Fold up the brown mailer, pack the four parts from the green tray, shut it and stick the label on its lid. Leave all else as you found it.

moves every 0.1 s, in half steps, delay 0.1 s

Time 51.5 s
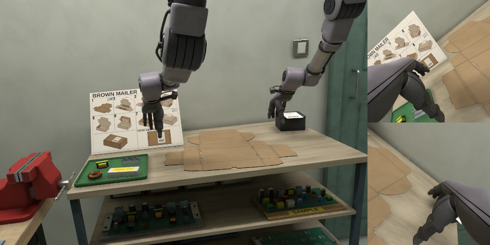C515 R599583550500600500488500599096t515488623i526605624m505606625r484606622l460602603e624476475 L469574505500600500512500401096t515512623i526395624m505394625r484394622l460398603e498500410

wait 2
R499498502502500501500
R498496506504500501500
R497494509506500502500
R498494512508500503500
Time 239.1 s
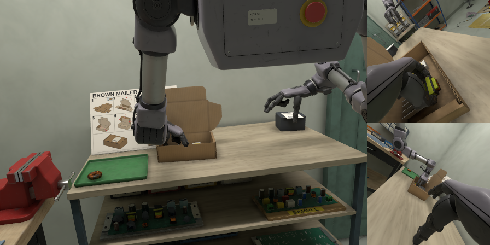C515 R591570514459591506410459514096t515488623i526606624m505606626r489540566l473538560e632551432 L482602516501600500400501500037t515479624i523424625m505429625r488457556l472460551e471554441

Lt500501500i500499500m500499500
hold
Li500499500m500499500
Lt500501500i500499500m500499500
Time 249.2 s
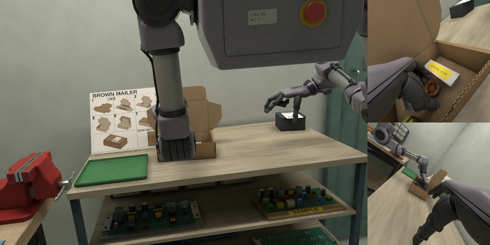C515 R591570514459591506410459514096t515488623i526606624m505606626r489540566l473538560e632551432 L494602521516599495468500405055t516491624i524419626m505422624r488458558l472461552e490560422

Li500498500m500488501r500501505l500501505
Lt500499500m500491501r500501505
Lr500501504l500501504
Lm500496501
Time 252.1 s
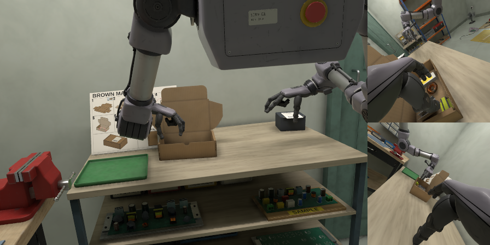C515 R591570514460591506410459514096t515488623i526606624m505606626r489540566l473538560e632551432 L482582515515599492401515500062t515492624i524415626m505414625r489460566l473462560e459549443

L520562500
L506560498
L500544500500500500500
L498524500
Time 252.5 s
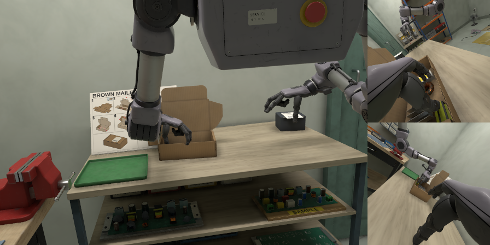C515 R591570514459591506410459514096t515488623i526606624m505606626r489540566l473538560e632551432 L486594514517598490401517499062t515492624i524415626m505414625r489460566l473462560e466551443

hold
L500504498
hold
Lt499502500
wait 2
L500502500
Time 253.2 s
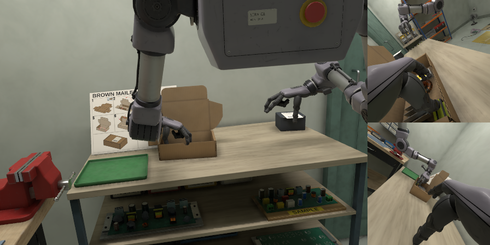C515 R591570514459591506410459514096t515488623i526606624m505606626r489540566l473538560e632551432 L486595515516598490401516498062t516491624i524415626m505414625r489460566l473462560e467551444

Lt498502500
hold
Lt498503500
L506502500
L512502502
L516502504
L518502504
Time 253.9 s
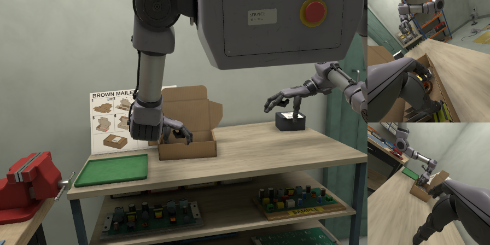C515 R590570514459591506410459514096t515488623i526606624m505606626r489540566l473538560e632551432 L487595515516598490401516498065t515495624i524415626m505414625r489460566l473462560e468551444

L518500504t498498500
L518500502t498496500
L518500502t499496500
L516500502t500496500
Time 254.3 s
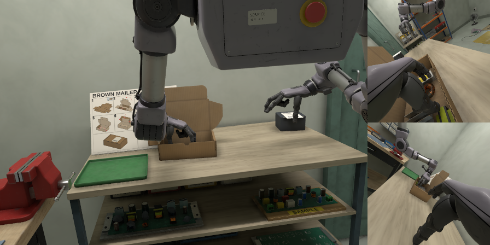C515 R591570514459591506410459514096t515488623i526606624m505606626r489540566l473538560e632551432 L491595516516598490401516498065t513494624i524415626m505414625r489460566l473462560e470552444

L510500502t501498500
Lt502500500
hold
hold
L500486500t500498500i500501500m500502500
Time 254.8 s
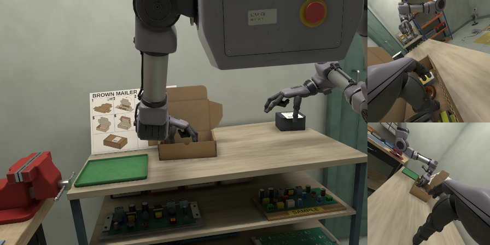C515 R591570514459591506410459514096t515488623i526606624m505606626r489540566l473538560e632551432 L493595516517598490401517499062t515492624i524415626m505414625r489460566l473462560e472552445

L498466500502500500500t500494500i500505500m500505500
L486436502510502502500t500491500i499508500m500508500
L468416506516504504500t500489500i499510500m500510500
L438436522514504504500t500489500i499511500m500511500
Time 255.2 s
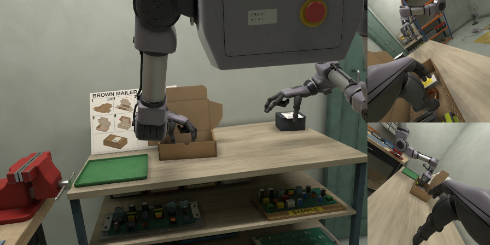C515 R591570514459591506410459514096t515488623i526606624m505606626r489540566l473538560e632551432 L492588516516598493401516499053t515487624i524419626m505419625r489460566l473462560e470552444

L410478540508502502500t500490500i499506500m500511500
L396516546t500498500i499506500m500505500
L406540538t500497500i500504500m500504500
L442566520t500499500m500501500
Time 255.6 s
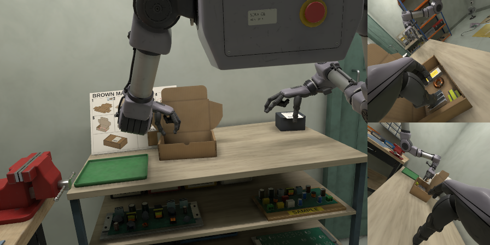C515 R590570514459591506410459514096t515488623i526606624m505606626r489540566l473538560e632551432 L475581523514599499401514502031t515476624i523429626m505431625r489460566l473462560e458545449

L478578506t501490498i500505499m500505499r500500499l500500499
L500556498t500499500i500501500m500501500r500500501l500501500
L502522498t499500500
Lt499503501i500498500
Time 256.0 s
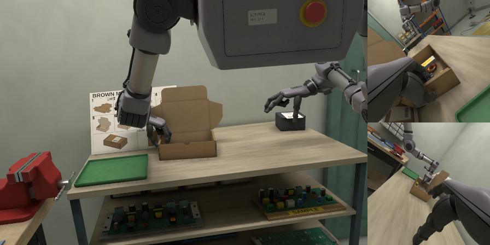C515 R591570514459591506410459514096t515488623i526606624m505606626r489540566l473538560e632551432 L467594525515599499401515502022t516471624i522434625m505434625r489460565l473462559e457543453

Lt500500501i500502500m500501500
Lt500496500i499506500m500505500l500499500
Lt500494500i500505500
Lt500494500i499506500m500505500
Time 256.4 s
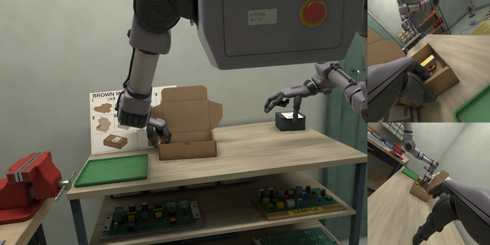C515 R591570514459591506410459514096t515488623i526606624m505606626r489540566l473538560e632551432 L467595526514599500401514502020t515472625i522437626m505436625r489460566l473463559e458543453

Lt500495500i499506500m500505500
Lt500495500m500505500
Lt500495500i499506500m500505500
Lt500497500i500502500m500505500
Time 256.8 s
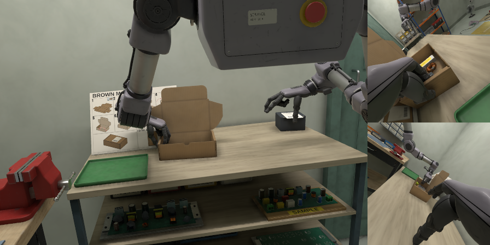C515 R591570514459591506410459514096t515488623i526606624m505606626r489540566l473538560e632551432 L467595526514599500401514502009t515466625i521442626m505442625r489460566l473462560e458543453

Lt501495498i500504498m500502499
Lt502485494i499508496m500506496r500500497l500500498
Lt503476490i499513495m500510494
Lt503474489i499513495m500511494r500500497l500500497
